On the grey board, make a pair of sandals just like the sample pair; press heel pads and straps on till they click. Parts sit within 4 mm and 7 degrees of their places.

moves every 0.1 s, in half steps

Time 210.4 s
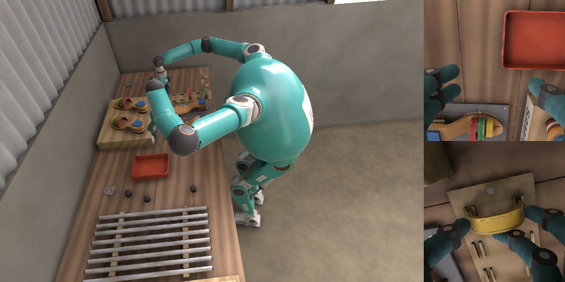C545 R412732591500600500509500600038t500466646i512539647m488504646e483663615 L435689456500600500400500495073t500546645i512456646m488456647e466634388

Rt500502500i500495500
Rt500503499i500498499m500498499
Rt500508498i500494499m500495498
Rt500513497i500491499m500491496
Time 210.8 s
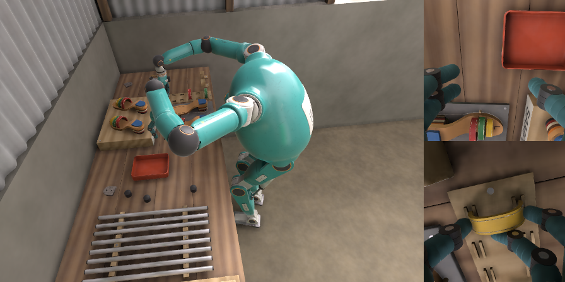C545 R412732591500600500509500600034t500468645i512538646m488502645e483663615 L435689456500600500400500495073t500546645i512456646m488456647e466634388

Rt500513497i500490499m500492496
Rt500513497i500488498m500494497
Ri500487498
Rm500498500
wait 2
R500502500t500513497i500487498m500498499
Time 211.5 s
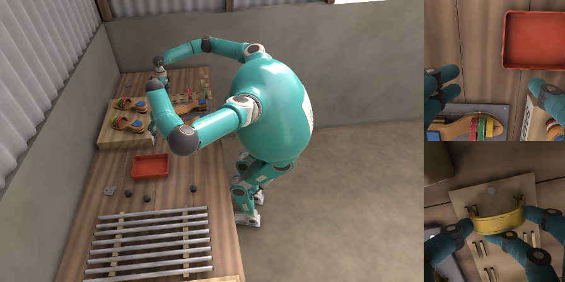C545 R412732590500600500509500600030t500470645i512538646m488496643e483663615 L435689456500600500400500495073t500546645i512456646m488456647e466634388

R498498499
R499478497
R501450498
R503420495i500485498m500498499
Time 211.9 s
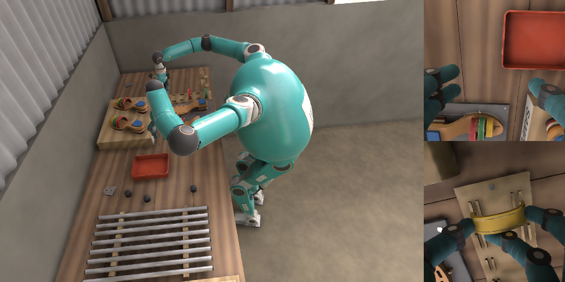C545 R412725590500600500509500600029t500471645i512538646m488496643e483660615 L435689456500600500400500495073t500546645i512456646m488456647e466634388

R509406484
R524422458
R539448432
R551474414
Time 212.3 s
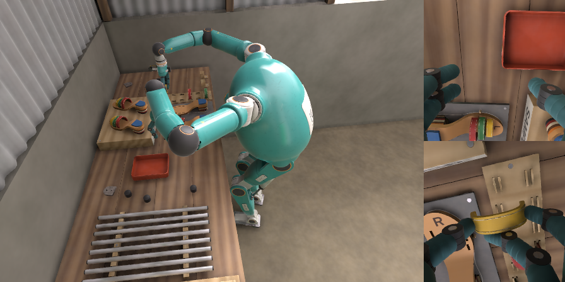C545 R418710579500600500509500600029t500471645i512539647m488496643e484652616 L435689456500600500400500495073t500546645i512456646m488456647e466634388

R558492406
R560502403
R556508405
R542536427
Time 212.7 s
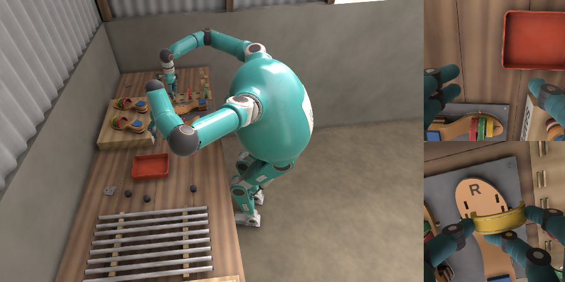C545 R431711559500600501509499600029t500471645i512539647m488496643e483651615 L435689456500600500400500495073t500546645i512456646m488456647e466634388

R527564453
R516568477e492528493
R506550490
R502526497
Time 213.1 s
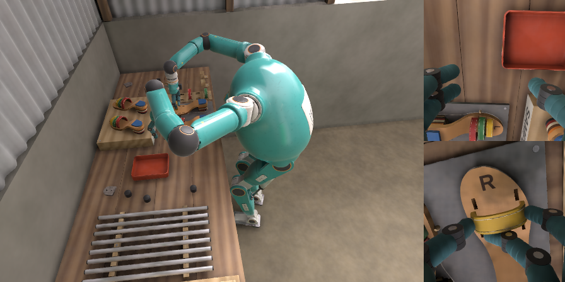C545 R434723554500600500509500600029t500471645i512539647m488496643e481657613 L435689456500600500400500495073t500546645i512456646m488456647e466634388

hold
hold
hold
R491508500499500506500
R485516498499502511500
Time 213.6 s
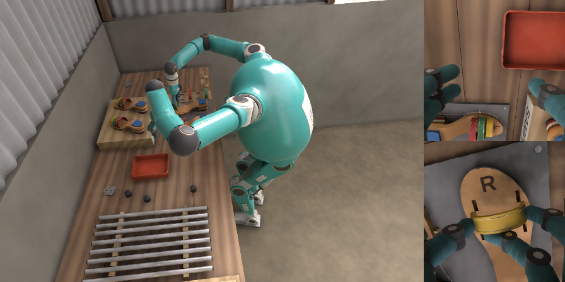C545 R433724554498600500509500600029t500471645i512539647m488496643e481658613 L435689456500600500400500495073t500546645i512456646m488456647e466634388

R489518499500502509500
R497514498
R498512499
R498512499
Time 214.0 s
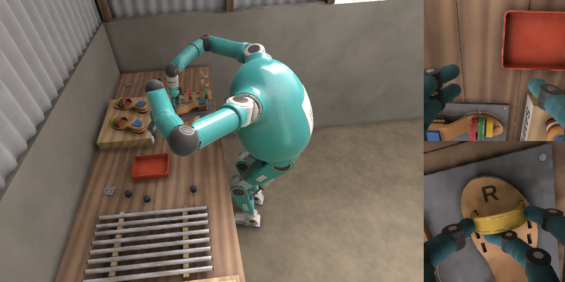C545 R431728554495600500509501600029t500471645i512539647m488496643e481660613 L435689456500600500400500495073t500546645i512456646m488456647e466634388

R500508500
hold
hold
R500508500
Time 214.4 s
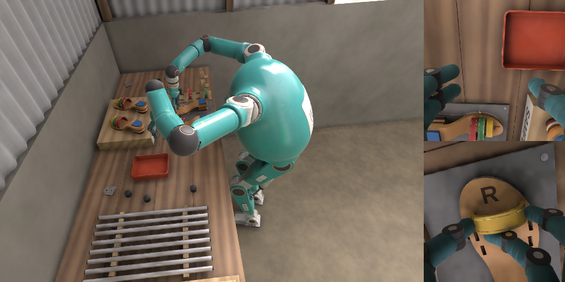C545 R431729554495600500509501600029t500471645i512539647m488495643e481660613 L435689456500600500400500495073t500546645i512456646m488456647e466634388

R500514500
R500518500
R500524500
Ri500485498m500500501
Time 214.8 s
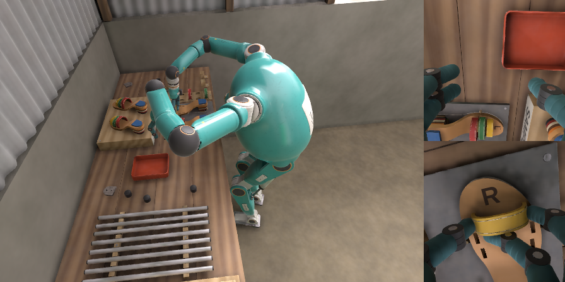C545 R431730553494600500509501600028t500472645i512540646m488495643e481661613 L435689456500600500400500495073t500546645i512456646m488456647e466634388

R501518503i500485499m500498499
R501510503
R501500503
R501494503
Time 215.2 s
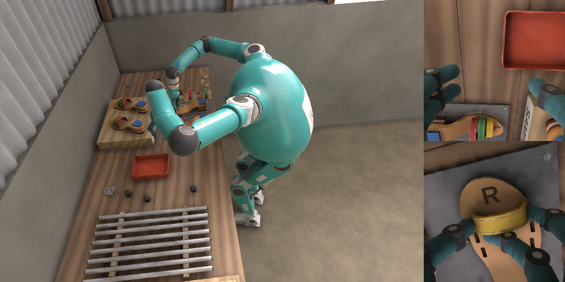C545 R431730554494600500509501600028t500472645i512540646m488495643e481661613 L435689456500600500400500495073t500546645i512456646m488456647e466634388

R501492503
R499492502500500500500
hold
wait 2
R499502497t500519493i500478496m500492495
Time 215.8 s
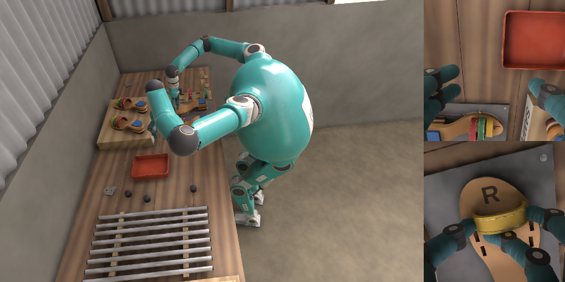C545 R431729554494600500510500600028t500472645i512540647m488495643e481660613 L435689456500600500400500495073t500546645i512456646m488456647e466634388

R500506496t500530487i500469493m500485490
Rt500528488i500470493m500486491
Rt500521493i500474495m500492496
Rt500519493m500498500
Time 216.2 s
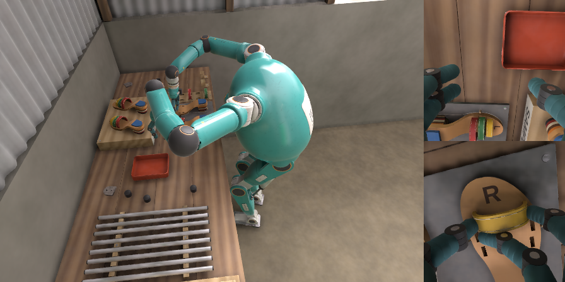C545 R431729553494600500509500600023t500475644i512540647m488490640e481661613 L435689456500600500400500495073t500546645i512456646m488456647e466634388

Rm500499500
Rt500499499i500502500m500509506
Rt500471501i500521499m500512507
Rt500470501i500524498m500515508
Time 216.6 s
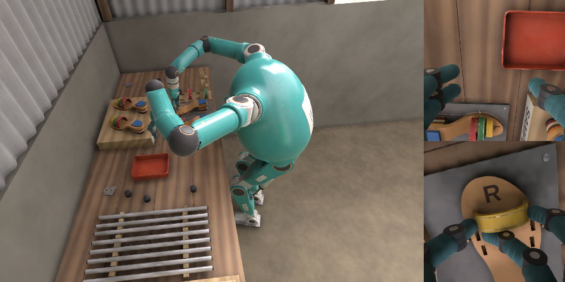C545 R431729553494600500509500600033t500470644i512545647m488496645e480661613 L435689456500600500400500495073t500546645i512456646m488456647e466634388

Rt500470499i500524497m500515507
Rt500486499i500504499m500505500
Rt500497500i500494501m500501497
Rt500502501i500490501m500500497
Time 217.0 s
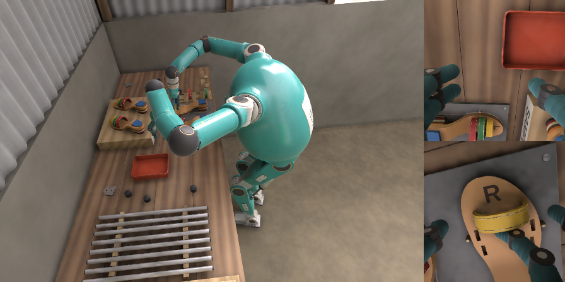C545 R431729553494600500509500600075t500442645i512561645m488506649e481661613 L435689456500600500400500495073t500546645i512456646m488456647e466634388

Rt500503501i500493501m500498496
hold
hold
R500470500
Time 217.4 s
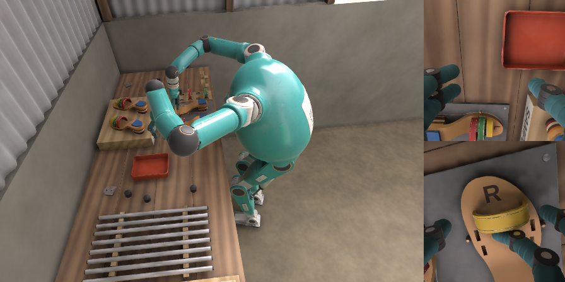C545 R431729553494600500509501600067t500445645i512555646m488504645e481661613 L435689456500600500400500495073t500546645i512456646m488456647e466634388

R502440504
R520426521
R544434541501498498500
R567458561
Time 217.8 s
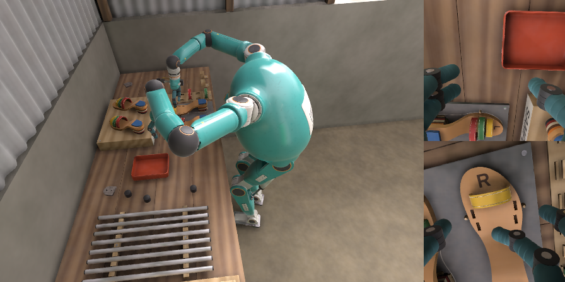C545 R436715558494600500509500600067t500445646i512554646m488504645e485653618 L435689456500600500400500495073t500546645i512456646m488456647e466634388

R581486576500498496500e579474568
R587500582500498496500
R590502581500498496500
R590502581500498496500
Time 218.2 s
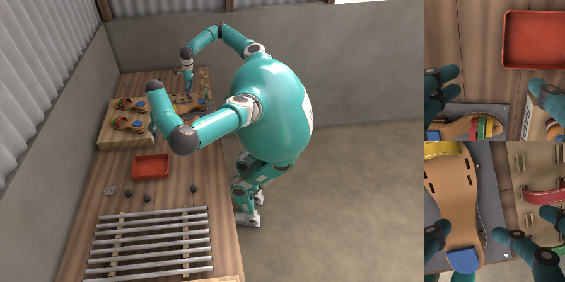C545 R454714575496600500507500600067t500445646i512554646m488504645e505649633 L435689456500600500400500495073t500546645i512456646m488456647e466634388

R585500581500498496500
R583506577500498496500
R577514571500498496500
R556522550500498496500
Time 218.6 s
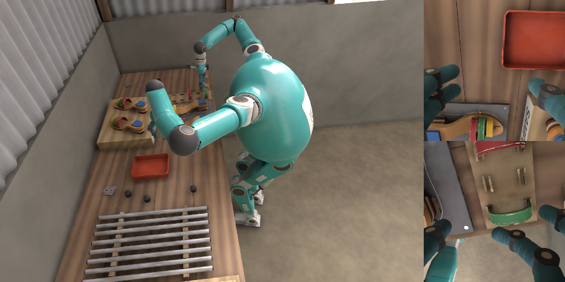C545 R472715592499600500506500600067t500445646i512554646m488504645e530644641 L435689456500600500400500495073t500546645i512456646m488456647e466634388

R533528530
R514520515
hold
hold
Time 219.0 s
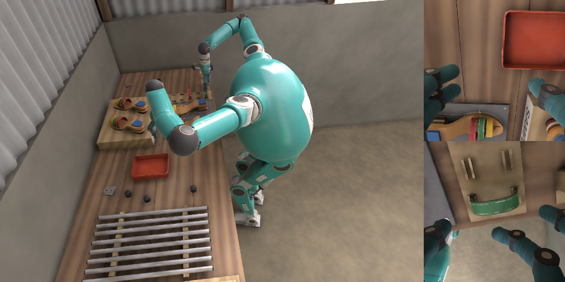C545 R477719597500600500505500600067t500445646i512554646m488504645e535644642 L435689456500600500400500495073t500546645i512456646m488456647e466634388

hold
R498520499t500510500i500494500m500500502
R498540499
R498552499t500509500
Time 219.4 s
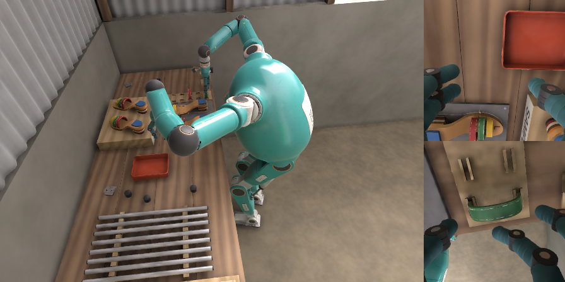C545 R477724596500600500505500600057t500453646i512550646m488504646e534646642 L435689456500600500400500495073t500546645i512456646m488456647e466634388

R498552499t500506500i500494500
R500540500t500505500i500494500
R500524500t500505500
Rt500505500i500495500
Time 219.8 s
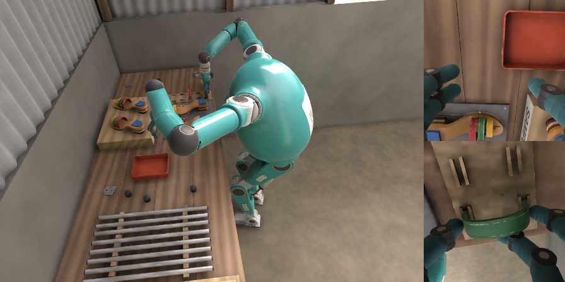C545 R477732596500600500505500600048t500459646i512544646m488504647e532650642 L435689456500600500400500495073t500546645i512456646m488456647e466634388

Rt500505500i500495500
R500500500t500502499i500498500m500498499
Rt500507499i500494500m500495498
Rt500512498i500490500m500491496
Rt500513498i500488499m500492496
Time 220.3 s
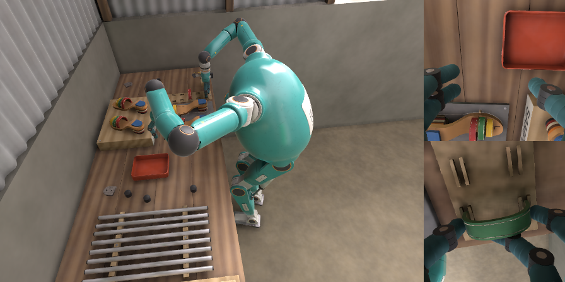C545 R476732596500600500505500600042t500462645i512544646m488498644e532650642 L435689456500600500400500495073t500546645i512456646m488456647e466634388

Rt500513498i500486499m500493497
Ri500485499
hold
Rm500498500
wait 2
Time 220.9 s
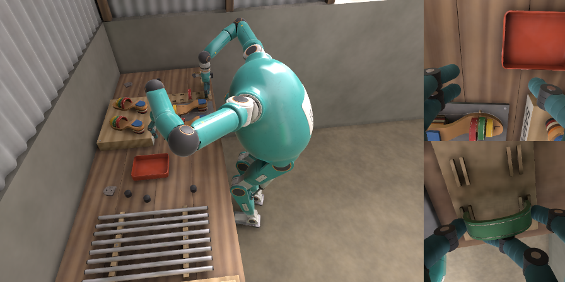C545 R476732596500600500505500600039t500463645i512544646m488493642e531650642 L435689456500600500400500495073t500546645i512456646m488456647e466634388

hold
R499496497
R499472497e501482498 Le499500502
R498442496
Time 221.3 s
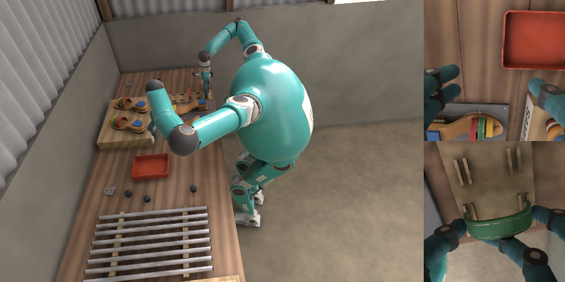C545 R476728596500600500506500600038t500463645i512545647m488492642e532648642 L435689456500600500400500495073t500546645i512456646m488456647e466634388

R490412490i500483499
R479398476
R453424448
R428466420e388512475
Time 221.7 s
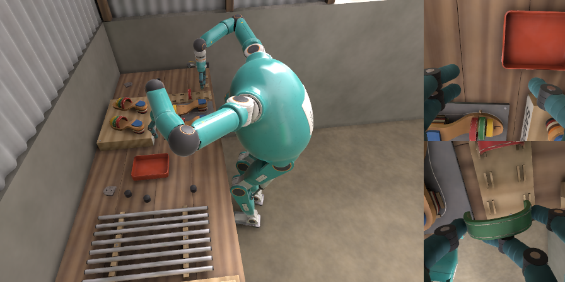C545 R469710587500600500505500600038t500463645i512545647m488492642e527644640 L435689456500600500400500495073t500546645i512456646m488456647e466634388

R414490408e367520459
R411496406e369520444
R412500404e377520433
R415506406499502502500e394516428
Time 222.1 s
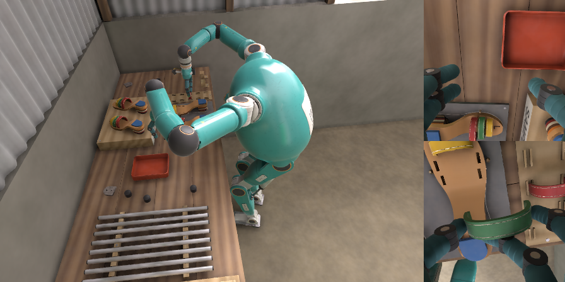C545 R450710566501600500506500600038t500463645i512545647m488492642e498648629 L435689456500600500400500495073t500546645i512456646m488456647e466634388

R428534420
R444558441499500502500
R467566465
R486556485
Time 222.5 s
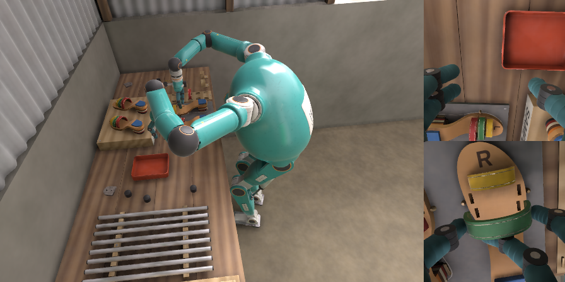C545 R440721555501600500506500600038t500463645i512545647m488492642e484655616 L435689456500600500400500495073t500546645i512456646m488456647e466634388

R498532496
hold
hold
hold
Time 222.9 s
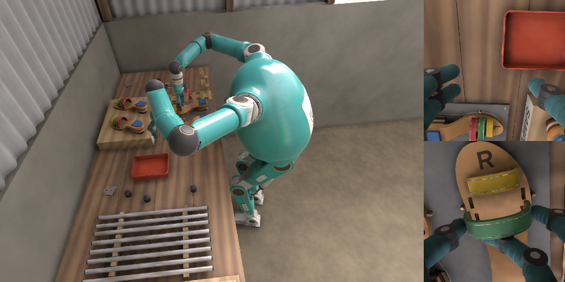C545 R440724555500600500506500600038t500463645i512545647m488492642e483657616 L435689456500600500400500495073t500546645i512456646m488456647e466634388

R490510501502502501500
R481518501
R485518498501502503500
R493514501
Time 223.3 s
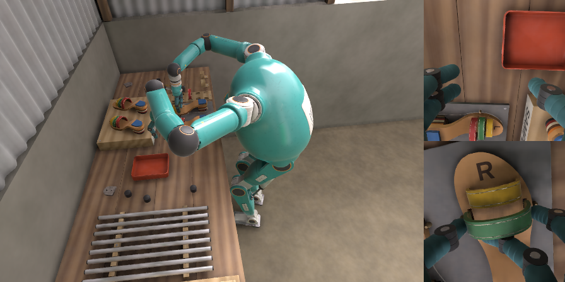C545 R437727554499600501507499600038t500463645i512545647m488492642e482659615 L435689456500600500400500495073t500546645i512456646m488456647e466634388

R498514499
R500512500
R500508500
hold
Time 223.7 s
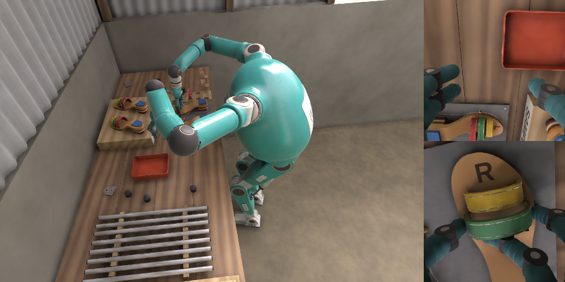C545 R437729555498600501507499600038t500463645i512545647m488492642e482660615 L435689456500600500400500495073t500546645i512456646m488456647e466634388

hold
hold
R500506500
R500514500
R500518500
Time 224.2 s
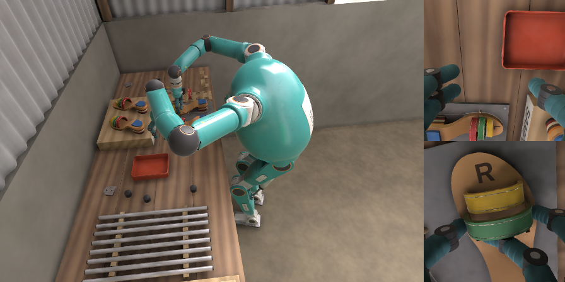C545 R437730554498600501507499600038t500463645i512545647m488492642e482661615 L435689456500600500400500495073t500546645i512456646m488456647e466634388

R502524501501500498500
R501524503t500511499i500484499
R501520503t500512498
R501510503
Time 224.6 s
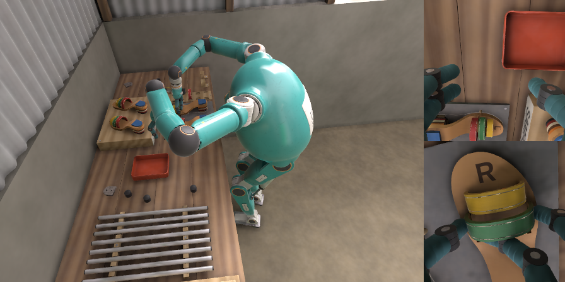C545 R437730554498600502507499600038t500464644i512546646m488492642e482661614 L435689456500600500400500495073t500546645i512456646m488456647e466634388

R501502503
R500496504
R501492503
R499492502
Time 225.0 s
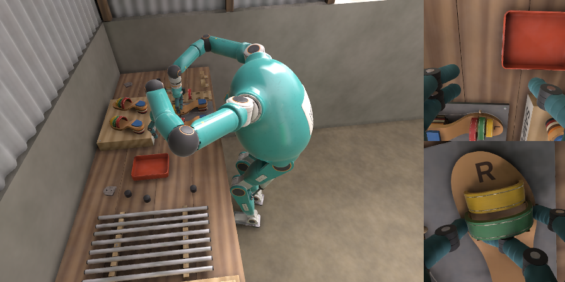C545 R437729555499600502507499600038t500464645i512546646m488492642e482661614 L435689456500600500400500495073t500546645i512456646m488456647e466634388

hold
hold
hold
R501502498t500521495i500477497m500494496
R499506497t500532490i500468495m500486491
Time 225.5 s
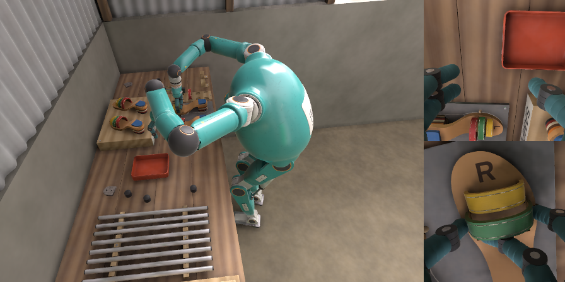C545 R437729554499600501507499600036t500465645i512546646m488490641e482660614 L435689456500600500400500495073t500546645i512456646m488456647e466634388

Rt500533489i500466494
R500502500t500532488i500464493m500492495
Ri500463493m500494497
hold
Rt500510498i500491500m500509507
Rt500473499i500514500m500517510
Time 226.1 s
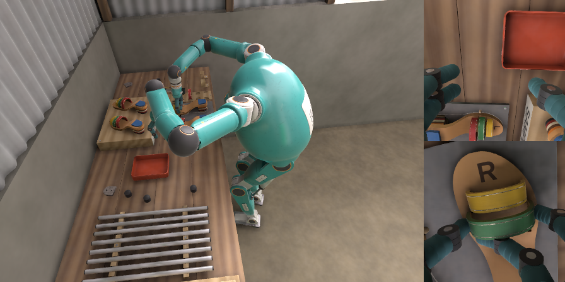C545 R437729554499600501507499600034t500467644i512547646m488488641e482661614 L435689456500600500400500495073t500546645i512456646m488456647e466634388

Rt500470498i500517499m500523510
Rt500470497i500519498m500524509
Rt500487498i500504499m500508502
Rt500501501i500494500m500498496
